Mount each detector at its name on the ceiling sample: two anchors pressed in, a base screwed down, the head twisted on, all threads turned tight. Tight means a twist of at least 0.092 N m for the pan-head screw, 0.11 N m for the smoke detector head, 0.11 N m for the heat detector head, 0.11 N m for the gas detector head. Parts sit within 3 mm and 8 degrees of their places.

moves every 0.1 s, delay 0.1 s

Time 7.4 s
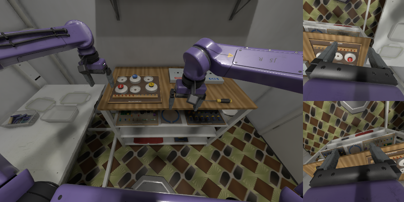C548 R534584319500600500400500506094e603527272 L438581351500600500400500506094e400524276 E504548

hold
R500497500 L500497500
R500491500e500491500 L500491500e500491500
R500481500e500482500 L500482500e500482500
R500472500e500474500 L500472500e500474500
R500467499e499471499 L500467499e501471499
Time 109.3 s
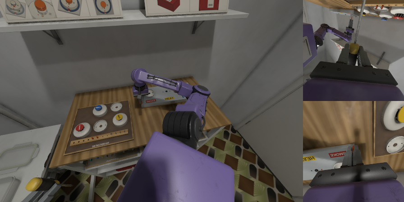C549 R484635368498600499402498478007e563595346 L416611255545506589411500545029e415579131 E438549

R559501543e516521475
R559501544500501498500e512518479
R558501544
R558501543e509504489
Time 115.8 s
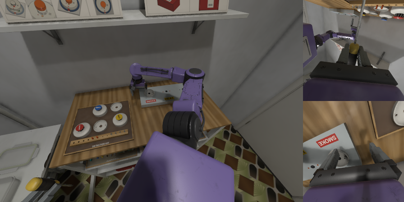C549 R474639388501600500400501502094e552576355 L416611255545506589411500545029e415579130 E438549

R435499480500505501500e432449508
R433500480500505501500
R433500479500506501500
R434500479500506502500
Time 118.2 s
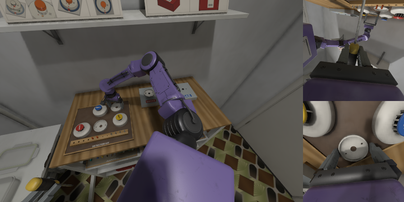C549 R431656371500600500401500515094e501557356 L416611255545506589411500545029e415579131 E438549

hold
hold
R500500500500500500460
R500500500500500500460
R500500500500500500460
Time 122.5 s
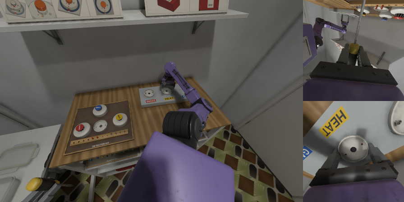C549 R532647409499600500403499525086e568609335 L416611255545506589411500545029e415579131 E438549

R500502500500500500500
hold
hold
R500502500500500500510
hold
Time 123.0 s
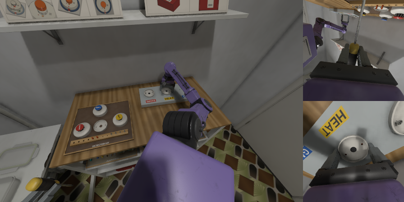C549 R532647409500600500403500525086e567608335 L416611255545506589411500545029e415579131 E438549

R500500500
R500493499
R499485498
R493476493500499500500
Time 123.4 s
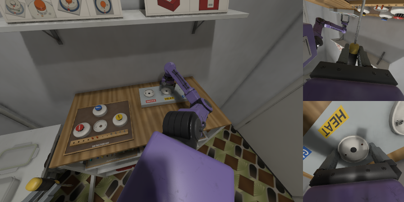C549 R532648409500600500403500525094e568608335 L416611255545506589411500545029e415579130 E438549

R485472485500497500500e507489501
R472477472500495500500e508492498
R461486460500494500460e508496495
R453495453500493500460e508496495
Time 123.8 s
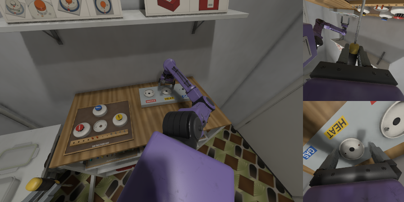C549 R527640405500600500403500523094e570605335 L416611255545506589411500545029e415579130 E438549

R450499450499493500460e505495498
R449500449499493500460e502494502
R449500449499492501466e499492506
R448500449499492501500e497490510
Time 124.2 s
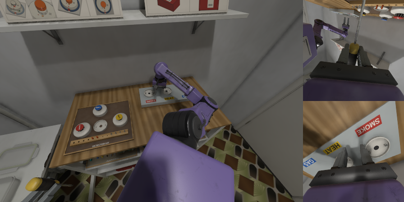C549 R512638389501600501401500515025e572604334 L416611255545506589411500545029e415579131 E438549

R449500449499492501500e493489514
R449500449499493500500e488485520
R448500449499493500500e483481525
R448500449500493501500e478475529
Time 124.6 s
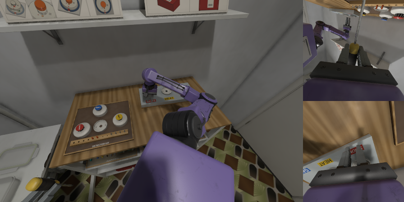C549 R495638372500600500400500506020e570600338 L416611255545506589411500545029e415579131 E438549

R448500449500492501500e472467533
R448500449500492501500e465454537
R449500449499492501500
R450500450499493501500
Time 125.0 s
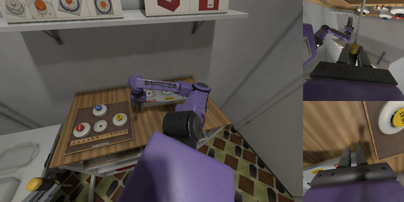C549 R478638355501600501400501497020e561589349 L416611255545506589411500545029e415579131 E438549

R450500452499493501500e428401524
R450500451500493501500e418412511
R448500450499493501500e415435500
R447500448499492501500e417455493
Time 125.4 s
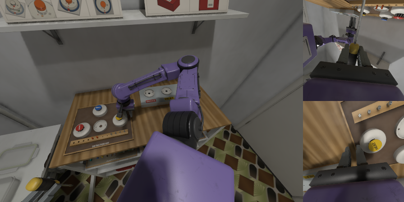C549 R462638338501600501401501489020e539558358 L416611255545506589411500545029e415579130 E438549

R448501449499492501500e421470487
R453505453499493501500e429482484
R459509459499494502500e440492484
R471514472499495502500e458500489
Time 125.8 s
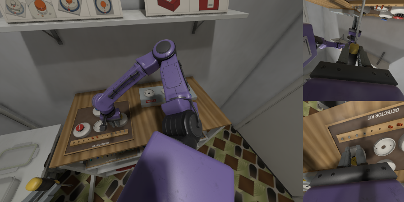C549 R445639322502600501402502481020e511545355 L416611255545506589411500545029e415579131 E438549

R484516484e474505494
R494513495
hold
hold
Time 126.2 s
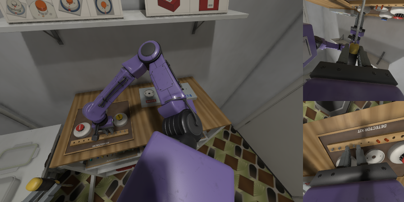C549 R438644314501600500403501476020e500546352 L416611255545506589411500545029e415579131 E438549

R499500500
hold
hold
hold
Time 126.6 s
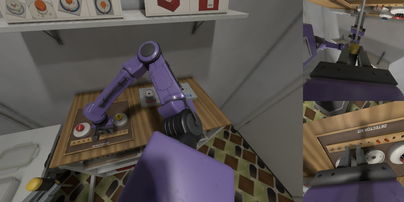C549 R438644314500600500403500476020e500546352 L416611255545506589411500545029e415579131 E438549

R500507501
R500513501
R500517501
R500514500
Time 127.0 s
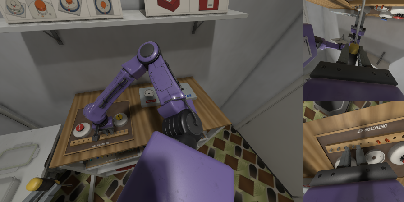C549 R438646314500600500403500476020e499547352 L416611255545506589411500545029e415579131 E438549

R500510500
hold
R500502500
R500501500
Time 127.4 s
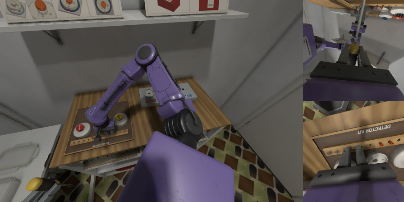C549 R438650314500600500403500476020e497548351 L416611255545506589411500545029e415579131 E438549

R500501500500500500480
hold
R500500500
hold
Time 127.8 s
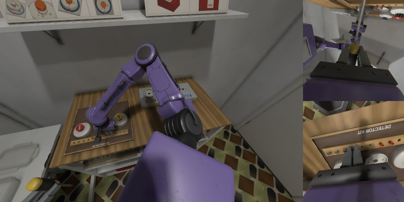C549 R438650314500600500403500476008e497548351 L416611255545506589411500545029e415579131 E438549

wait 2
R500481500e509494501
R502463502e518486501
R510449510e535483505
R521449521e549488509
R534462535
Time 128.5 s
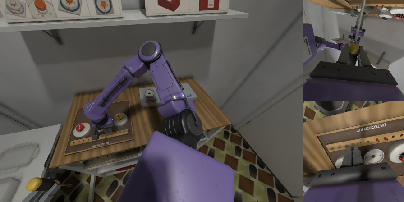C549 R438641315499600500403499476008e502545352 L416611255545506589411500545029e415579131 E438549

R544477546500501499500
R550491551e577529513
R552498553e579544509
R552500553500501499500e580564503
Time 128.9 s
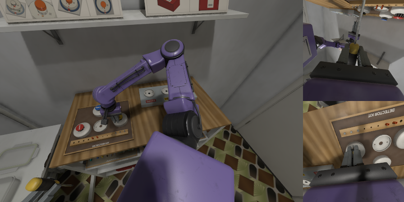C549 R451630329499600500403499477008e525547357 L416611255545506589411500545029e415579131 E438549

R551501551e574583494
R551501551e564593483
R551502552e552590473
R552502554e542574467
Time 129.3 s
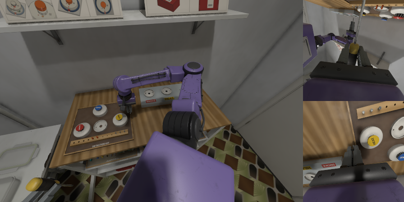C549 R467630346498600499403498478008e551573356 L416611255545506589411500545029e415579131 E438549

R553502554501501498500e533555467
R553502553e526539470
R553501554501501498500e520529474
R553501554e515522478
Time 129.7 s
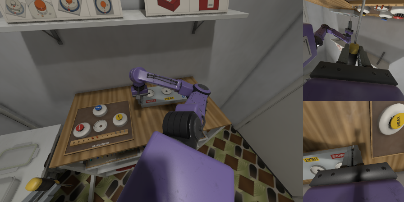C549 R484630364499600499402499478008e564595346 L416611255545506589411500545029e415579131 E438549

R553501554501501499500
R553501554e511506487
R553500554501501499500e507503492
R552501553e505497497
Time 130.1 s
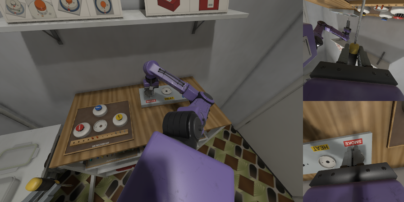C549 R501631382499600500402499479008e568601339 L416611255545506589411500545029e415579131 E438549

R551502553500501499500e502497500
R548504549
R542507543501501499500
R529513529
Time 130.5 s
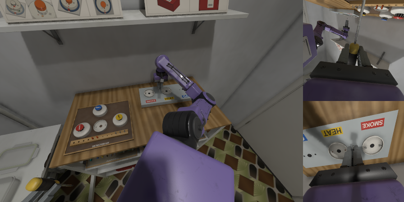C549 R517631399499600499402499480008e569600339 L416611255545506589411500545029e415579131 E438549

R516516515
R506514505
hold
hold
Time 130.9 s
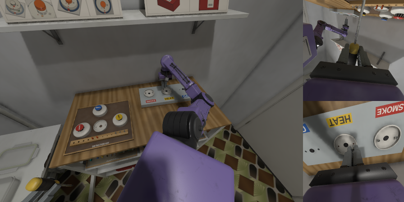C549 R524636407500600500402500480008e568602338 L416611255545506589411500545029e415579130 E438549

R500500500
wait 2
R500506501
R500511501
R500514501
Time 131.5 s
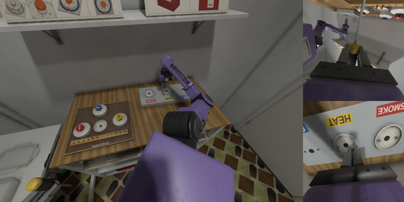C549 R524636407500600500402500480008e568603338 L416611255545506589411500545029e415579131 E438549

R500511500e502500498
R500507500
hold
hold
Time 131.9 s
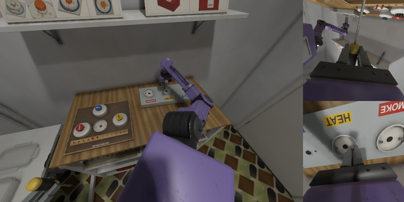C549 R524640407500600500402500480008e568603338 L416611255545506589411500545029e415579131 E438549

hold
R500500500
R500496500
R501495500
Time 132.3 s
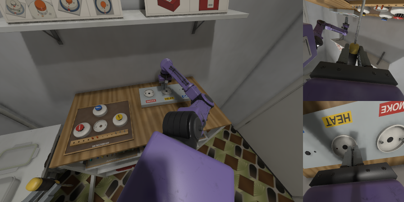C549 R524641407500600500402500480008e568603338 L416611255545506589411500545029e415579130 E438549

hold
R501501500
R500504501
hold
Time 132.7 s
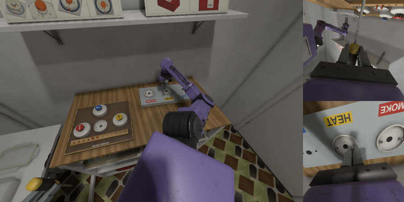C549 R524640407500600500402500480008e568603338 L416611255545506589411500545029e415579131 E438549

R500503500
hold
hold
R500500500
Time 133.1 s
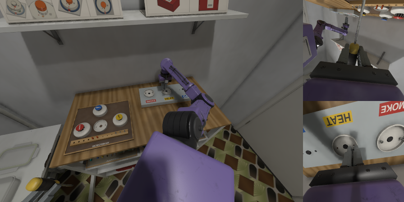C549 R524640408500600501402500480008e568603338 L416611255545506589411500545029e415579131 E438549

R501498500
hold
R501498499
R500501499
R500503499
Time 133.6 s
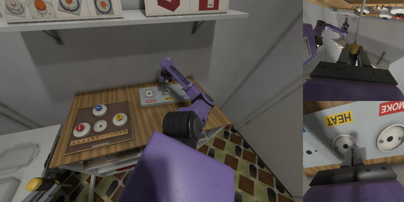C549 R525640407500600500402500480008e569602338 L416611255545506589411500545029e415579130 E438549

R500504499
R500503500
hold
hold
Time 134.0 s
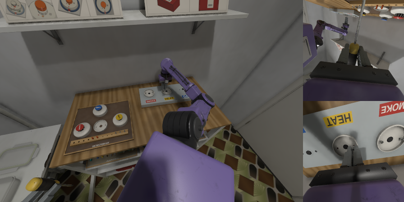C549 R525640407500600501402500480008e569603338 L416611255545506589411500545029e415579131 E438549

R500500500
R500498500
hold
R499498501
R499501501
